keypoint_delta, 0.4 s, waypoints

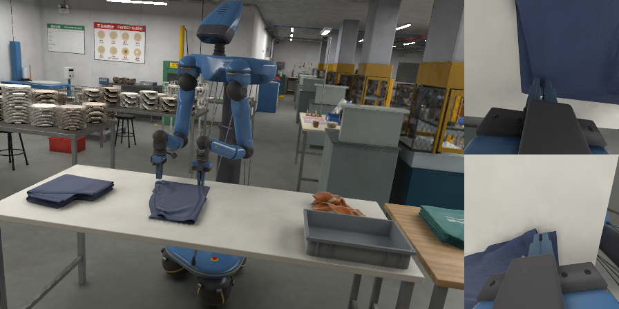R -350 650 1905, 0 100 0, 14 0 99, 5. L -116 653 1856, 0 100 -4, -98 1 22, 10. Base. Camera 687, 2 25 97, 100 -8 0

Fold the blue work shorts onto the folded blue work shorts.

R506491474490501440507501562 L500493477450503529551496453 B500500500
